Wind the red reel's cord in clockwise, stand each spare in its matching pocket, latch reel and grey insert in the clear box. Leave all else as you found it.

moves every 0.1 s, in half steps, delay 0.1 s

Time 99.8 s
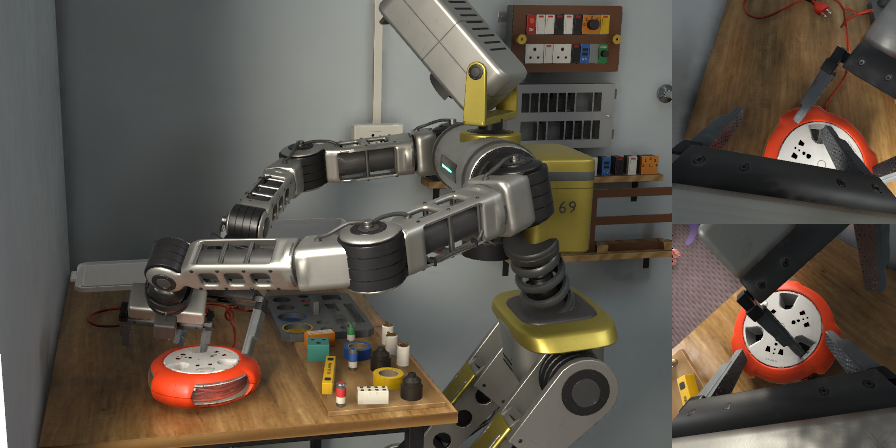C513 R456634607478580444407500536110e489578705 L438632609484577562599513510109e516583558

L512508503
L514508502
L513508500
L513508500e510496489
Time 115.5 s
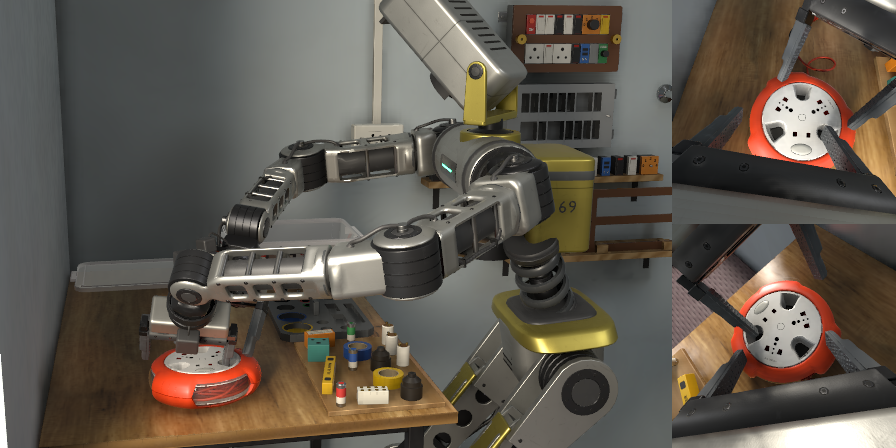C513 R456634606478580443407500535110e489577705 L448632595484576562599513511110e527581547

L482506484
L469506470
L458506471
L455506479
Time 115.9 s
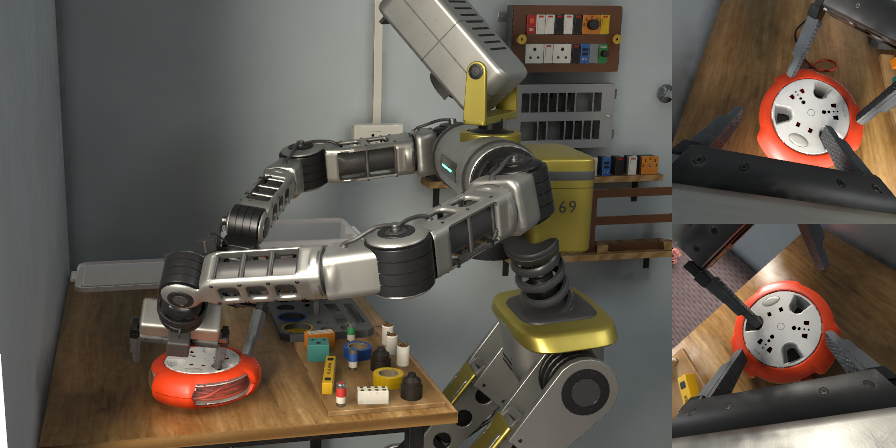C513 R456634606478580443407500536110e489578705 L444632592484576563599512511110e524582549

L452506491
L451504503
L454504514
L458504524
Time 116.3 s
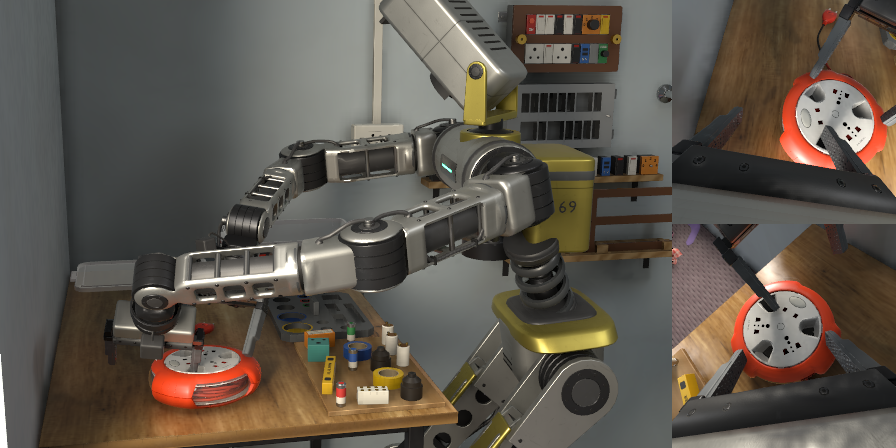C513 R456634606478580443407500536110e489578705 L435632591484576562599512510110e516582558

L465504534
L471506537
L480506529
hold
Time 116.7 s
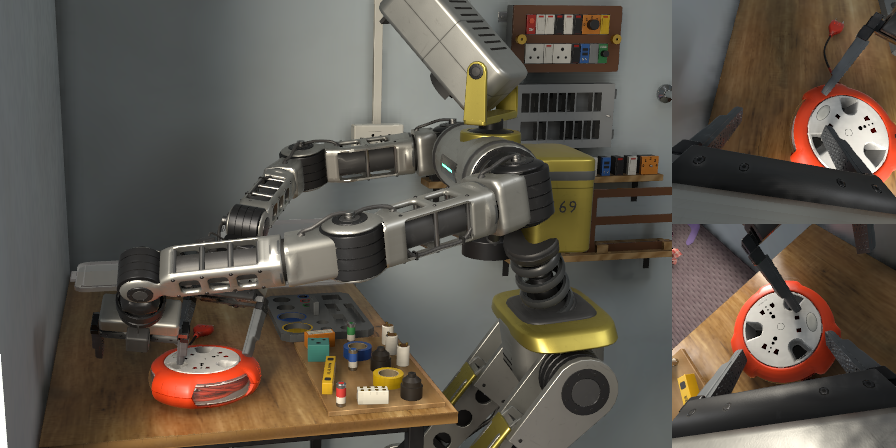C513 R456634606478580444407500536110e489578705 L430632596485577562599512510110e510582567

hold
hold
hold
hold
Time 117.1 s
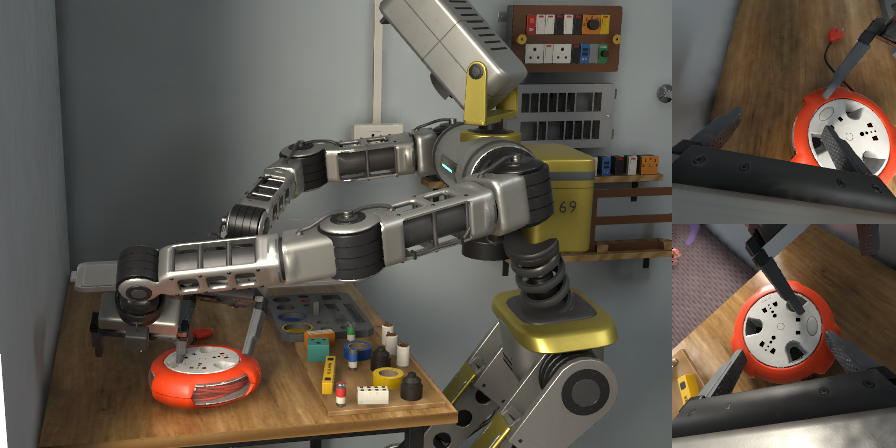C513 R456634606478580444407500536110e489578705 L430632597485577562599512509110e509581568

hold
hold
L492508506
L492508510
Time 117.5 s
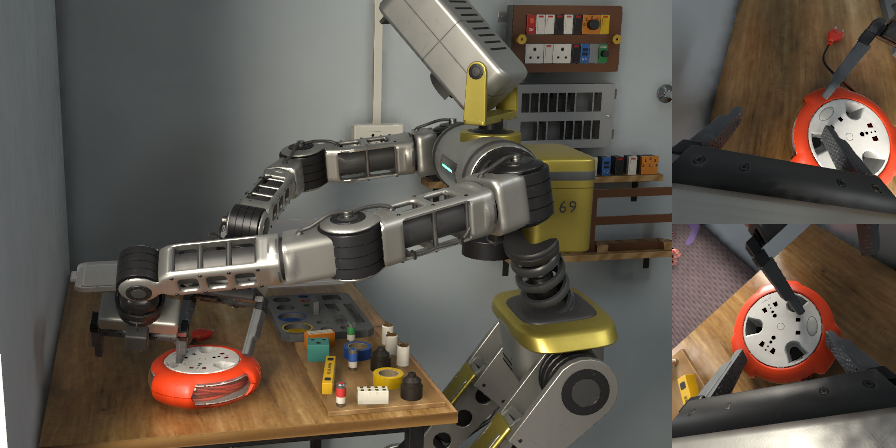C513 R456634606478580444407500536110e489578705 L430632597485577562599512509110e509581568

L491508515
L490508518
L493508519
L494508520
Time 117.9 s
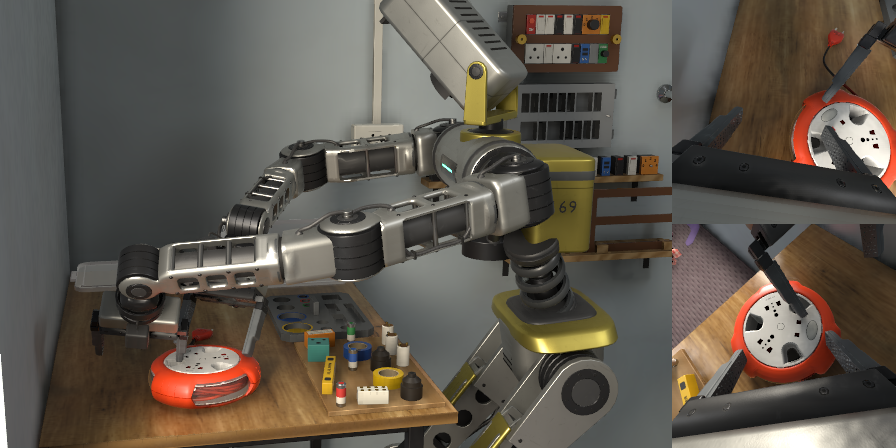C513 R456634606478580444407500536110e489577705 L430632599485577562599512509110e509581568

L496508520
L497508521
L497508521
L498510525
